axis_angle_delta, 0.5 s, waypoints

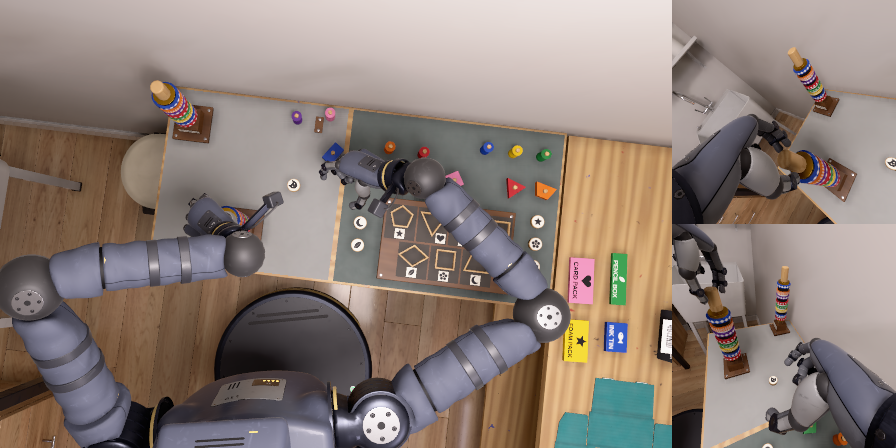R 485 -195 254, -31 39 -87, 78 62 0, 45, tips 14 5 121, 15 89 123, 7 43 74, -10 40 66, -21 39 59. L 448 39 304, 0 0 -100, -68 -73 0, 38, tips 15 -20 125, 24 -73 125, 6 -73 126, -10 -40 66, -21 -39 59. Base. Camera 333 -174 1458, 7 -1 -100, -9 -100 0

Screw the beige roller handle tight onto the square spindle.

right position: 0.0 0.0 0.0; thumb: 0.0 0.0 0.0; middle: 0.0 0.0 0.0; ring: 0.0 0.0 0.0; little: 0.0 0.0 0.0
left position: 0.1 0.1 -0.1; rotation: 0.01 0.01 -1.00 3.0; gripper: 0.8; thumb: 0.1 -1.7 -0.3; index: -0.1 1.1 -0.1; middle: 0.0 1.2 -0.2; ring: 0.0 0.0 -0.1; little: 0.0 -0.1 -0.1
base: 0.0 0.0 0.0
